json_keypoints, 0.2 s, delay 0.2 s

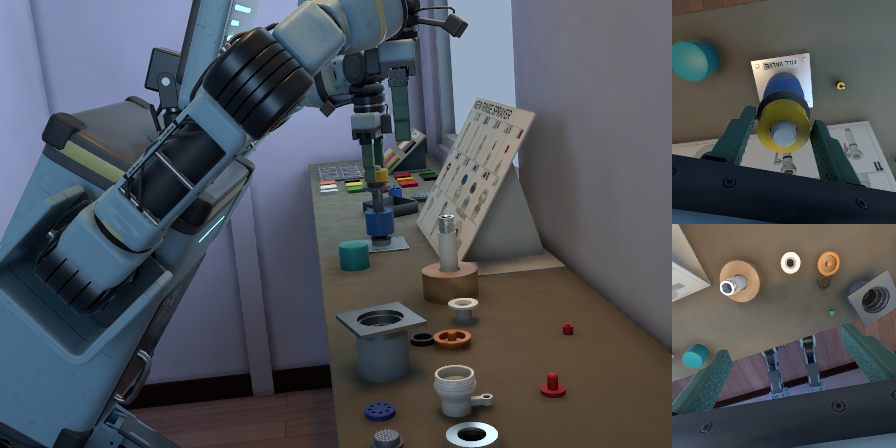R 495 -61 284, 0 0 -100, 0 -100 0, 110. L 429 363 152, -1 0 -100, 23 97 0, 56. Base. Camera 506 -1189 412, -10 97 -22, 99 8 -10
{"right": {"points": [494.7, -60.5, 404.4, 494.8, 4.5, 284.4, 494.9, -125.5, 284.4]}, "left": {"points": [429.5, 363.3, 272.5, 437.8, 400.1, 152.4, 420.0, 326.5, 152.5]}, "base": [0.0, 0.0, 0.000]}

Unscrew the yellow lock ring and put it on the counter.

{"right": {"points": [494.6, -60.5, 404.3, 494.7, 4.5, 284.3, 494.8, -125.5, 284.3]}, "left": {"points": [429.5, 363.4, 272.5, 435.6, 392.3, 152.4, 422.2, 334.3, 152.5]}}
